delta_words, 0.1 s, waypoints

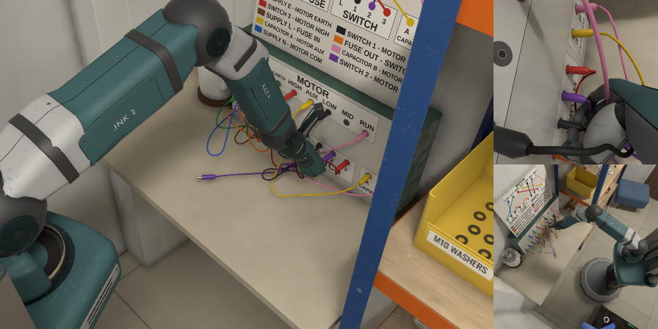R 165 843 924, 16 44 88, 46 76 -46, 2, tips 17 33 106, 19 58 108, 7 43 74. Base. Camera 1717, 1 70 72, 100 -1 0

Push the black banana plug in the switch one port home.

R right 0 tipaway 0 close 2t500503499i500496500m500500500 B500500500
